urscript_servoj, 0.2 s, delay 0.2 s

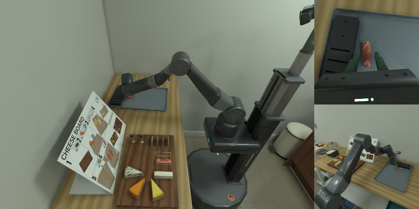R joints 8 59 57 -35 59 89, 731 -255 33, 9 -50 -86, -99 -17 0, 42. Torso joints 412. Base. Camera 516 774 782, 0 -78 -63, -100 -2 2
servoj([0.1349, 1.0334, 0.9885, -0.6065, 1.0302, 1.5605])
rq_move(157)
set_torso([0.412])
set_base([0.000, 0.000, 0.0000])

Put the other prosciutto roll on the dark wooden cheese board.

servoj([0.1438, 1.0481, 0.9905, -0.6135, 1.0105, 1.5647])
